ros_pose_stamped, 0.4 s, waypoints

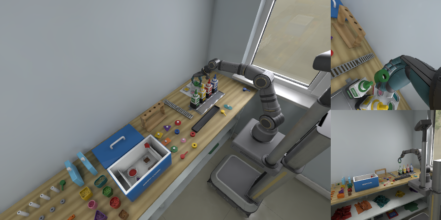R 610 37 259, -1 0 -100, 96 27 -1, 31, tips 13 17 104, 20 60 105, 5 60 106. Base. Camera 30 867 1059, 52 -44 -74, -70 -71 -6
pose: {position: {x: 0.6100, y: 0.0368, z: 0.2593}, orientation: {x: -0.604, y: -0.797, z: 0.001, w: 0.004}}
gripper: {position: 0.0311}
thumb: {thumb_x: 0.0128, thumb_y: 0.0167, thumb_z: 0.1045}
index: {index_x: 0.0195, index_y: 0.0605, index_z: 0.1053}
middle: {middle_x: 0.0052, middle_y: 0.0602, middle_z: 0.1055}
base: {forward: 0.0000, left: 0.0000, turn_left: 0.000}

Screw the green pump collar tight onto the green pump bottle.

pose: {position: {x: 0.6114, y: 0.0328, z: 0.2198}, orientation: {x: -0.554, y: -0.833, z: 0.002, w: 0.004}}
gripper: {position: 0.0163}
thumb: {thumb_x: 0.0141, thumb_y: 0.0317, thumb_z: 0.1014}
index: {index_x: 0.0186, index_y: 0.0529, index_z: 0.1036}
middle: {middle_x: 0.0051, middle_y: 0.0528, middle_z: 0.1034}
base: {forward: 0.0000, left: -0.0001, turn_left: 0.000}
